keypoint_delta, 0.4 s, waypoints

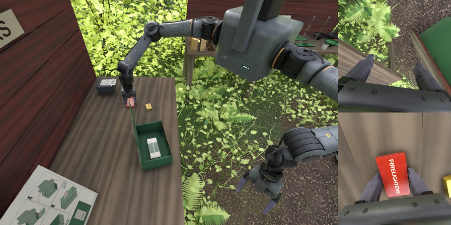R -269 841 923, 0 100 0, 100 0 5, 61. L 324 663 204, -19 93 -31, 65 -12 -75, 94. Base. Camera 855, 1 72 70, 100 -2 0

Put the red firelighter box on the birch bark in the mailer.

R500500500512499500487500499 B500500500
